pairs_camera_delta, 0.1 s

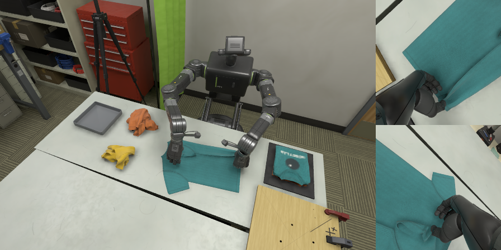R -45 174 1181, 7 38 92, -24 90 -35, 24, tips 15 27 124, 21 66 125, 4 66 125, -13 67 122, -28 69 109. L 270 177 1189, 17 -5 98, 19 -98 -8, 24, tips 15 -27 124, 21 -67 126, 4 -66 125, -12 -67 122, -27 -68 109. Base. Camera 1026, 2 -68 -73

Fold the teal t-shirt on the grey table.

R: position x=-2 y=-5 z=-16 rotation rx=-5.0 ry=-1.0 rz=+0.8 grip=+1 thumb thumb_x=+0 thumb_y=-1 thumb_z=+0 index index_x=+0 index_y=+0 index_z=+0 middle middle_x=+0 middle_y=+0 middle_z=+0 ring ring_x=+0 ring_y=+0 ring_z=+0 little little_x=+0 little_y=+0 little_z=+0 | L: position x=-1 y=-1 z=-20 rotation rx=-8.0 ry=-1.7 rz=+1.3 grip=-1 thumb thumb_x=+0 thumb_y=+0 thumb_z=+0 index index_x=+0 index_y=-1 index_z=+0 middle middle_x=+0 middle_y=+0 middle_z=+0 ring ring_x=+0 ring_y=-1 ring_z=+0 little little_x=-1 little_y=+0 little_z=-1
